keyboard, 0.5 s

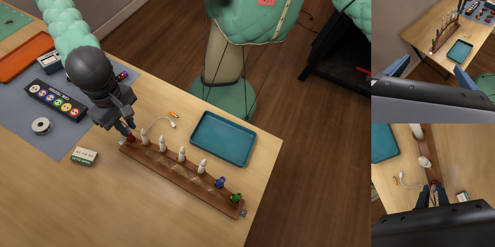R -124 538 284, 22 97 -13, -52 0 -85, 20. L 439 345 188, -75 62 -21, -3 28 96, 110. Camera 680, 6 87 49, 100 -7 0

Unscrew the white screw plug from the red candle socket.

R> e37 L> a1
